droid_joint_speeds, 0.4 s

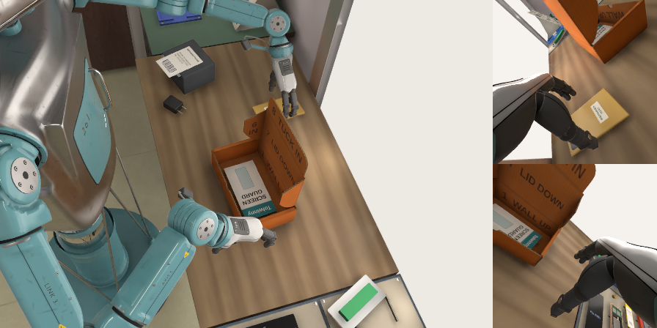R joints 28 49 -39 126 30 -77 43, 435 -217 926, -1 1 -100, 98 18 0, 96, tips 15 -9 124, 21 102 125, 4 102 126. L joints 61 31 -59 46 97 -62 -72, 578 245 851, 0 0 -100, -35 94 0, 88, tips 15 5 124, 21 -99 125, 4 -98 125. Torso joints 356. Base. Camera 357 -610 1883, 9 53 -84, 100 -7 6

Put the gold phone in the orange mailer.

[0.00, 0.00, 0.00, 0.00, 0.00, 0.00, 0.00, 0.00, 0.000, 0.000, 0.000, 0.000, 0.000, 0.000, 0.000, 0.000, 0.000, -0.04, -0.20, 0.06, -0.41, 0.03, 0.04, -0.31, 0.08, 0.000, 0.000, 0.000, 0.000, 0.000, 0.000, 0.000, 0.000, 0.000, 0.000, 0.000, 0.000, 0.000]
